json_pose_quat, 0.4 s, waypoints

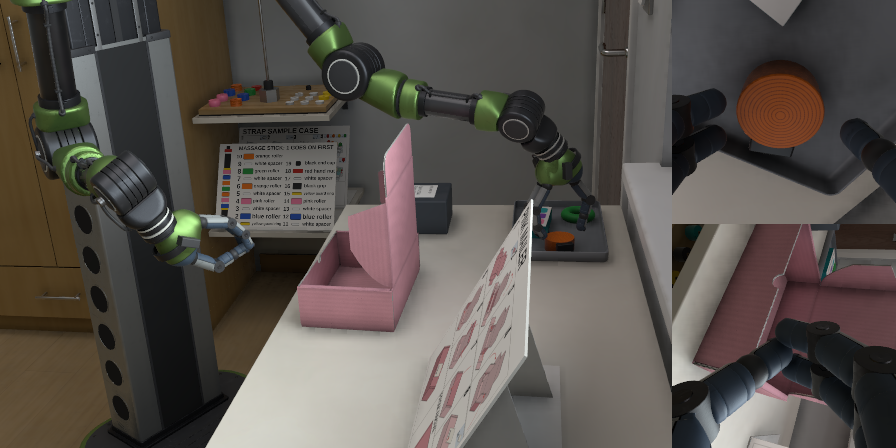R 387 -131 864, 23 89 -40, 3 40 91, 0, tips 0 -4 144, 12 4 147, -12 5 146. L 686 415 769, 8 -6 -99, 59 81 0, 66, tips 0 42 145, 12 -41 146, -12 -41 146. Base. Camera 1384 -961 1390, -64 68 -36, 75 66 -8
{"right": {"position": [0.387, -0.131, 0.864], "rotation": [0.089, 0.074, 0.833, 0.541], "gripper": 0.000, "thumb": [0.000, -0.004, 0.144], "index": [0.012, 0.004, 0.147], "middle": [-0.012, 0.005, 0.146]}, "left": {"position": [0.686, 0.415, 0.769], "rotation": [0.049, 0.312, 0.949, -0.014], "gripper": 0.066, "thumb": [0.000, 0.042, 0.145], "index": [0.012, -0.041, 0.146], "middle": [-0.012, -0.041, 0.146]}, "base": [0.000, 0.000, 0.000]}

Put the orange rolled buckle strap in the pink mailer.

{"right": {"thumb": [0.000, -0.002, 0.144], "index": [0.012, 0.001, 0.145], "middle": [-0.012, 0.004, 0.146]}, "left": {"position": [0.686, 0.415, 0.742], "rotation": [0.033, 0.337, 0.941, -0.012], "gripper": 0.051, "thumb": [0.000, 0.034, 0.145], "index": [0.012, -0.033, 0.146], "middle": [-0.012, -0.033, 0.146]}}
